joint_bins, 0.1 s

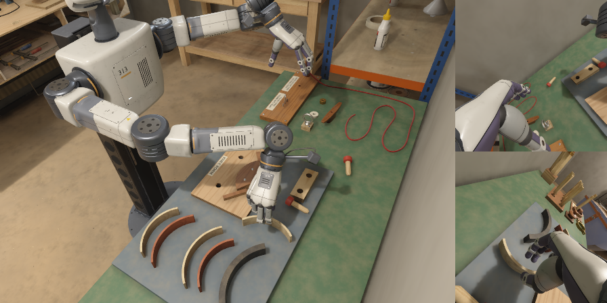R joints 86 3 -90 37 -126 104 -65, 711 -154 77, 0 0 -100, 12 -99 0, 26, tips 15 27 124, 24 67 125, 6 67 125, -10 40 66, -21 39 59. L joints 90 46 -58 102 66 -98 47, 585 220 298, 0 0 -100, -100 0 0, 96, tips 15 12 123, 21 -106 124, 4 -106 125, -13 -107 122, -28 -104 102. Torso joints 696. Base. Camera 950 -604 831, -44 56 -70, 84 54 -10

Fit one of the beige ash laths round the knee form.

126 127 127 127 128 126 129 53 128 131 128 128 125 128 128 125 128 128 128 128 128 128 128 128 128 128 128 128 128 128 255 128 128 128 128 128 128 128 128 128 128 128 128 128 128 128 128 128 128 128
